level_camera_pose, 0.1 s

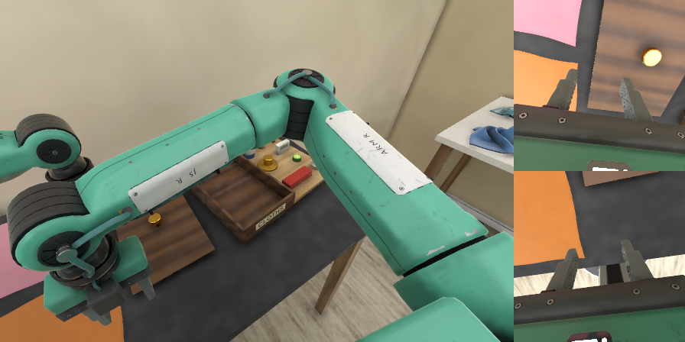R -210 409 148, 0 100 -1, 82 1 57, 57. L -329 412 314, 1 100 1, 83 -1 55, 56. Base. Head -20 40. Camera 527, 0 65 76, 100 0 0
R447602287500600499582501557057 L418603329501600501583499555056 B500500500 E500500

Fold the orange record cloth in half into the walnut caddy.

L418603328 B471550500
